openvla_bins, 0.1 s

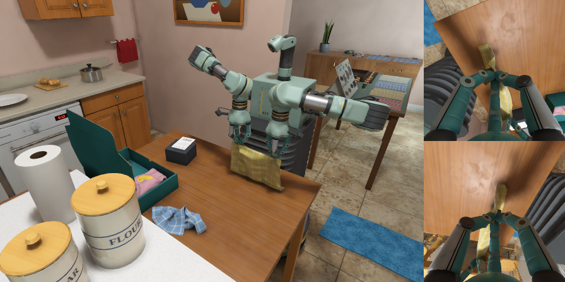R 111 -2 1047, 2 87 50, 78 -32 53, 2, tips 0 -6 146, 6 7 146, -10 6 146. L 245 49 954, 2 87 49, -42 46 -79, 0, tips 0 9 147, 6 -4 146, -8 -3 147. Base. Camera 710, -1 -87 -50

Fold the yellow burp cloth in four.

123 137 125 128 128 128 70 128 128 128 128 128 128 128 128 128 123 137 126 128 128 128 77 128 128 128 128 128 128 128 128 128 128 128 128
